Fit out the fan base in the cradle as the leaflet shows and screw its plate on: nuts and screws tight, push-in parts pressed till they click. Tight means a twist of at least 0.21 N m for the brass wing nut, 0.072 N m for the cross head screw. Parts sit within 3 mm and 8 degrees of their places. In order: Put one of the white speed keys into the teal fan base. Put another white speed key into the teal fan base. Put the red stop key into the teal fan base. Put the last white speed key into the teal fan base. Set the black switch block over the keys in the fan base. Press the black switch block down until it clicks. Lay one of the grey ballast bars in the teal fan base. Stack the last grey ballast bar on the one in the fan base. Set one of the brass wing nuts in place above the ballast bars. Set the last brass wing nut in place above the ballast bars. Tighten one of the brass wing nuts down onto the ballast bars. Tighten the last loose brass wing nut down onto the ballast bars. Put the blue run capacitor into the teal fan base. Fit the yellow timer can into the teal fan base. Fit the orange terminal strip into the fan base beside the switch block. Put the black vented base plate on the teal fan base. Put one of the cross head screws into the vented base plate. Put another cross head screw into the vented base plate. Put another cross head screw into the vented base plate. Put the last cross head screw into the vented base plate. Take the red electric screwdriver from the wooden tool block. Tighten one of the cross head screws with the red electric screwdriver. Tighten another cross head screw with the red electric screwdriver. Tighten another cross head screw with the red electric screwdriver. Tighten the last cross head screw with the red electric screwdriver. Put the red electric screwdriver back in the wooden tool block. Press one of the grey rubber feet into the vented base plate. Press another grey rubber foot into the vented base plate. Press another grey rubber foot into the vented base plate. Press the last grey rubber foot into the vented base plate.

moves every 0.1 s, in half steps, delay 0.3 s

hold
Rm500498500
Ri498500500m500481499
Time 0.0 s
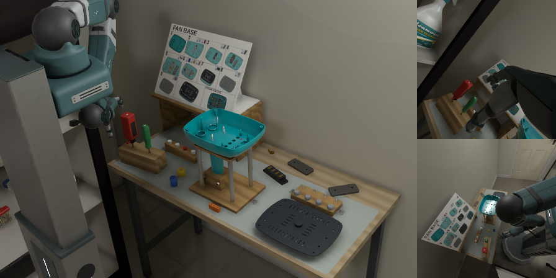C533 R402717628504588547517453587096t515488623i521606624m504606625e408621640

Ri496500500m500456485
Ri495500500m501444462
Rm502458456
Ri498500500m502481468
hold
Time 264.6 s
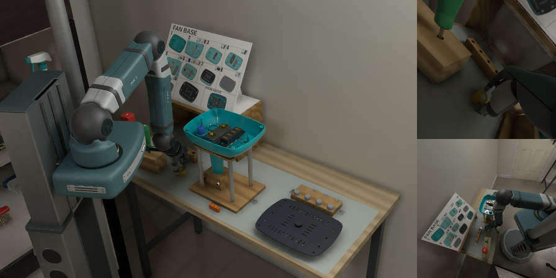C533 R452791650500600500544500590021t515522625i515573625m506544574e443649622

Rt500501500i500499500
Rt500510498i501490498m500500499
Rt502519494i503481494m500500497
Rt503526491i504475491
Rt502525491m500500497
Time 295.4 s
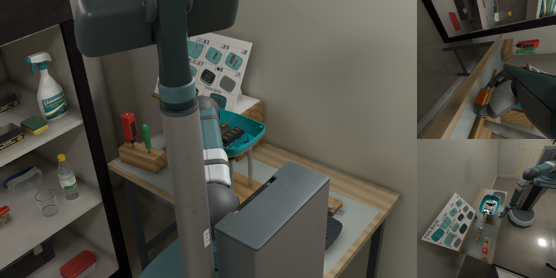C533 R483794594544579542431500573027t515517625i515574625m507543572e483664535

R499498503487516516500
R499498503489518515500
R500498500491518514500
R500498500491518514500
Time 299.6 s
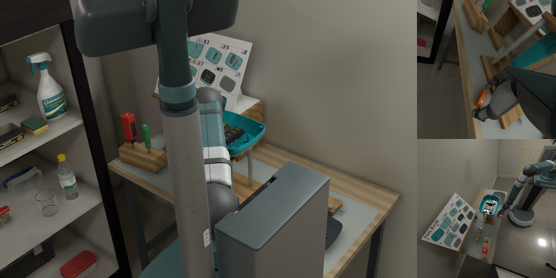C533 R481793592502600500494500600038t515510625i515583625m507543574e487658534

Ri500495500
Rt500504500i500495500
Ri500495500
Rt500504500i500495500
Rt500504500i500495500
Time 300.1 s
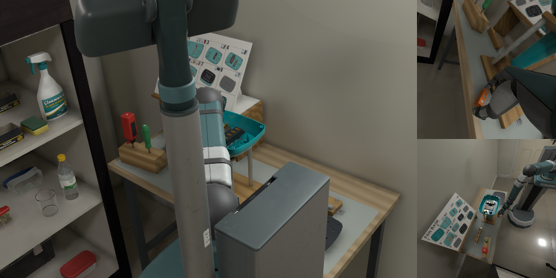C533 R481794592502600500494500600032t515514625i515578625m507543574e487658534

Rt500501500i500499500
Rt501510498i502491498m500500499
Rt502520496i503481496m500500497
Rt502526493i503475492
Ri503475493m500500497
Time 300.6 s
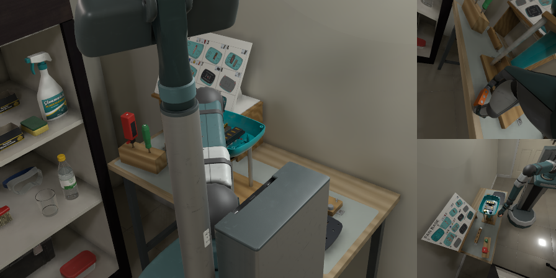C533 R481794592502600500494500600026t515518625i515573625m507543574e487658534

Rt502526493i503474492m500500497
Rm500500497
Rm500500497
R500494500
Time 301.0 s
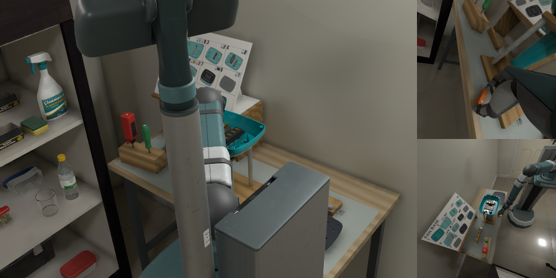C533 R481794592502600500494500600023t515519624i516572625m507543571e487658534

R500466496m500500497
R502436489
R509426462500502500500m500500497
R516436431
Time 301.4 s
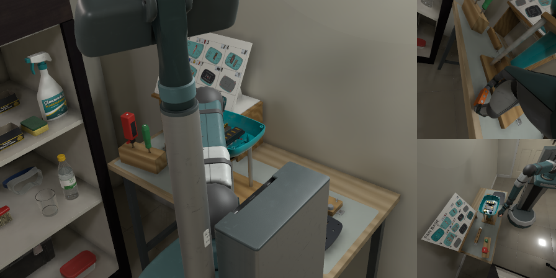C533 R481792592502600500494500600023t515519624i515572625m507543567e487657534

R519448422500504500500
R516460431m500501499
R510478460
R505494485
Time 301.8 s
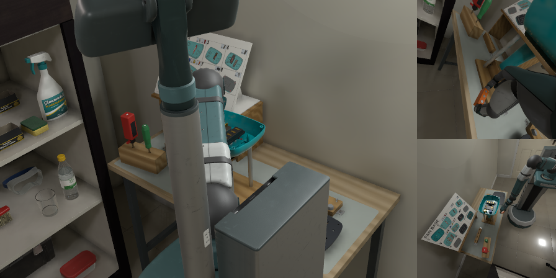C533 R484777580502600501495499600023t515519624i515572625m507544564e488639529

hold
hold
B501500500
B509500505
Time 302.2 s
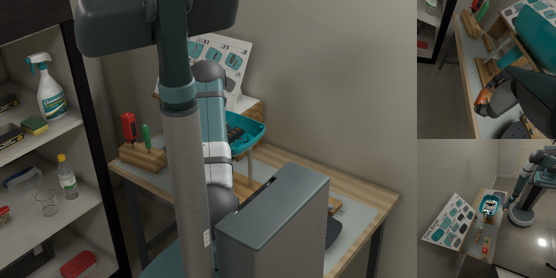C533 R485774575502600500496500600024t515519624i515572625m507544563e489636527

B524500512
B539501520
B550501526
B554501528
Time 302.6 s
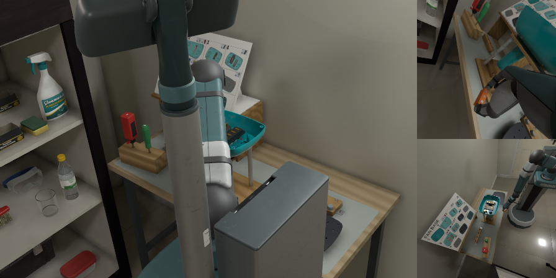C533 R482774576502600500495500600024t515519624i515572625m507544563e488636528

R500500500 B552501527
B543501524
B529501516
R504498499 B514500505
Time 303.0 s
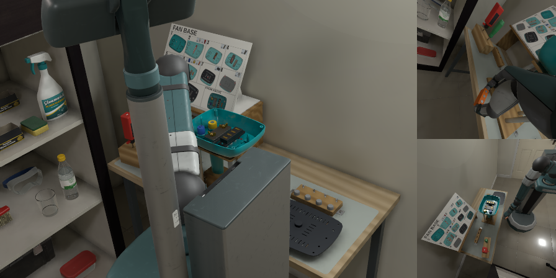C533 R452774589502600500487500599024t515519624i515572625m507544563e461636541

B512500490
B522500474
R496502501 B538499458
B549498446
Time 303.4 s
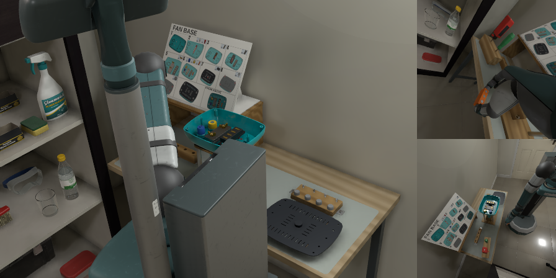C533 R442774593502600500484500599024t515519624i515572625m507544563e452636545

R501500502 B554497441
B552497444
R502500499 B544498454
B531499469
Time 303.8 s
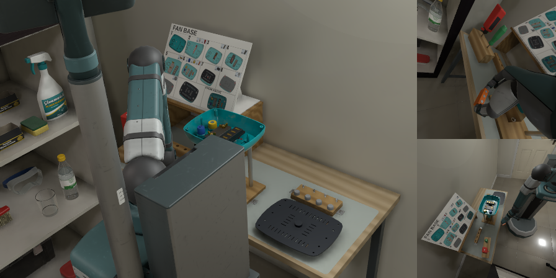C533 R446774606502600500497500600024t515519624i515572625m507544563e450636556

B515500486
R501496497
hold
hold
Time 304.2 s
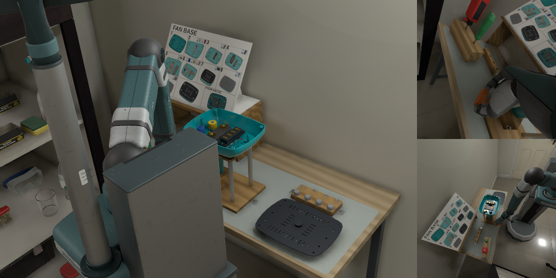C533 R451775619502600500509500600024t515519624i515572625m507544563e448636570

hold
hold
hold
R493470488
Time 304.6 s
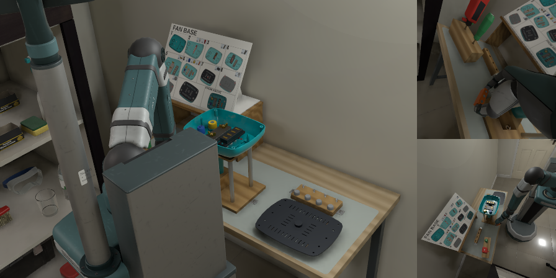C533 R450774619502600500509500600024t515519624i515572625m507544563e448635570

R487438477500498500500
R487414466
R490406463
R494402464499502503500
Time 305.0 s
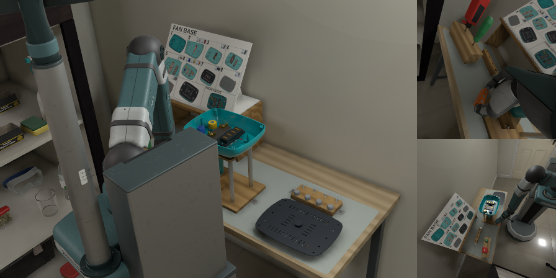C533 R449770617502600500509500600024t515519624i515572625m507544563e448633569

R501400465499504503500
R512400465499508503500
R524404467499512503500
R541408473500516504500
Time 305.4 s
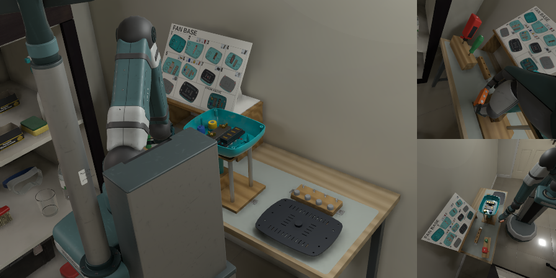C533 R448750610501600500509499600024t515519624i515572625m507544563e446616557

R557414480500520504500
R574426486500524504500
R587436492500528504500
R597448501500530504500
